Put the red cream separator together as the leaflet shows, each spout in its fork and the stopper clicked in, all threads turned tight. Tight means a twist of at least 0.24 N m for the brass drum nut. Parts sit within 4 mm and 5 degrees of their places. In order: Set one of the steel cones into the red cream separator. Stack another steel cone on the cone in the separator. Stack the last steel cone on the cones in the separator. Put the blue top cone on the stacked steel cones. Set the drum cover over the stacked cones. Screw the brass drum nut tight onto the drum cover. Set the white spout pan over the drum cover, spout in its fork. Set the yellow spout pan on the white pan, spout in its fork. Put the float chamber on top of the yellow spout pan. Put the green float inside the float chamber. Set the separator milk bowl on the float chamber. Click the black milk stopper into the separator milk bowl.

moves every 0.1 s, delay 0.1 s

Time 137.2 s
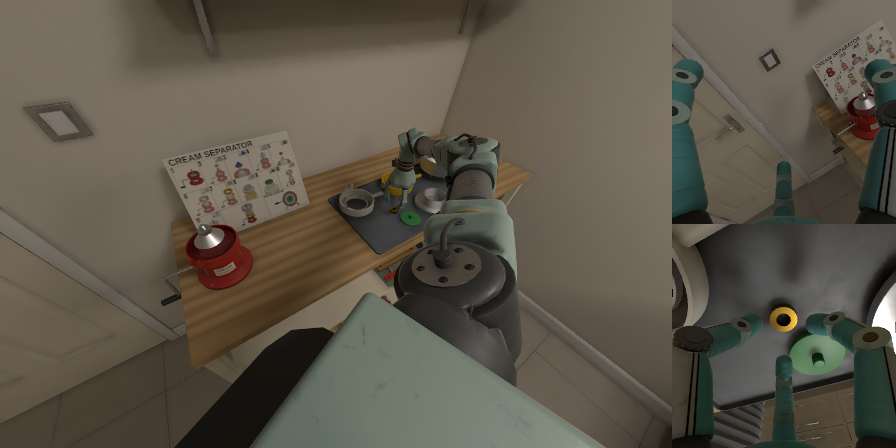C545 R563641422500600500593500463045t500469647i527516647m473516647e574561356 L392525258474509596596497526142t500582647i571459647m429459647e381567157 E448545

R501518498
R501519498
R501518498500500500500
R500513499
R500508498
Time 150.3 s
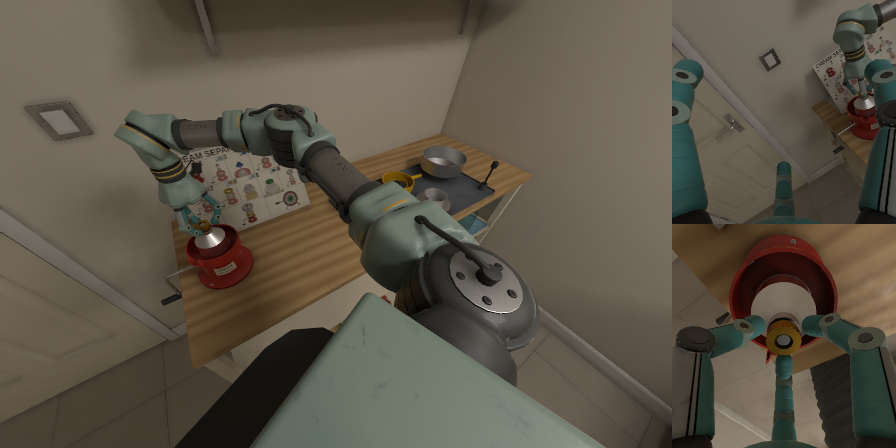C545 R414605356501600501595499469039t500472647i524513647m476514646e484543352 L392525258474509596596496526142t500582647i571459647m429459647e382567157 E448545

R501499499500433499500
R502499499500433500500e497499498
R502499499500433500500
R502499500499433500500
R502498500499433499500
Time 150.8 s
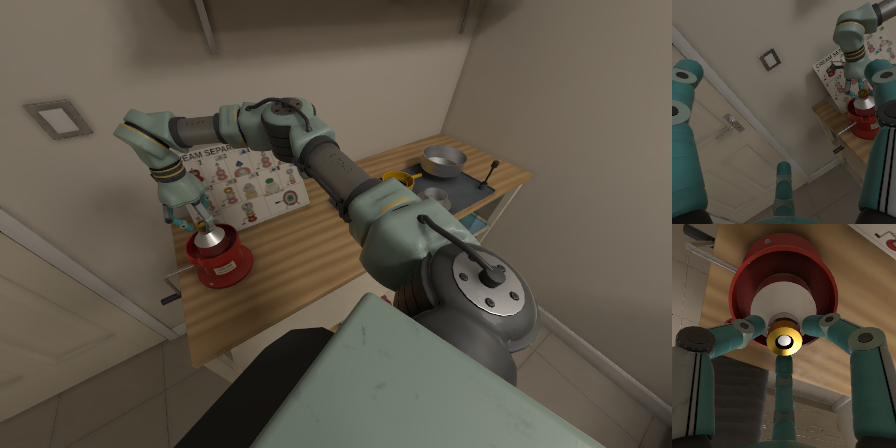C545 R414604356501600501577499564039t500472647i524513647m476514646e484540352 L392524258474509596596496526142t500582647i571459647m429459647e382566157 E448545

R501498500499433499500
R502499500500433499500
R502498500500433500500
R502499500499433500500
R502499500499437500500
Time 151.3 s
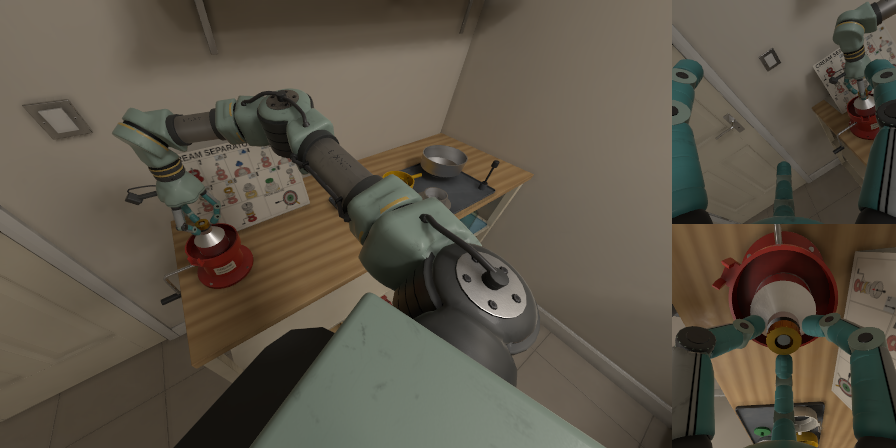C545 R414604356501600501476500597039t500472647i524513647m476514646e484537351 L392524258474509596596496526142t500582647i571459647m429459647e382566158 E448545

R501499500499456500500
R501498500500477500500
hold
R502499500
hold
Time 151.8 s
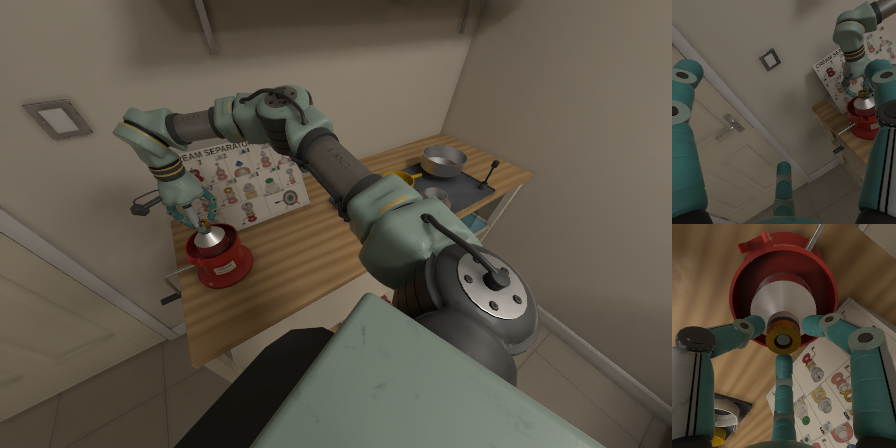C545 R414604356501600501449500586039t500472647i524513647m476514646e483536351 L392524258474509596596496526142t500582647i571459647m429459647e382566157 E448545

Rt500504500i496498500m503498500
R502499500500501500500t500505500m504498500
R502499499500502500500t500505500i495498500
R502499499500503500500t500505500i495498500m504498500
R502499499500503500500t500505500i496497500m504498500
R502499500500503500500t500501500i500499500m504498500
